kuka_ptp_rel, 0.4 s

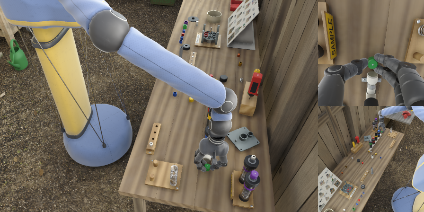R joints 85 50 -123 58 -58 15 -74, 827 -683 47, -3 0 -100, -100 4 3, 12, tips 0 -17 175, 15 17 177, -15 18 177. Torso joints 872. Base. Camera 720 -1337 1019, -11 70 -70, 99 16 0

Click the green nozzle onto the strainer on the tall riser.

PTP_REL {A1 7.96, A2 2.42, A3 -0.83, A4 7.48, A5 -5.70, A6 -1.32, A7 2.42}
GRIP(0.0)
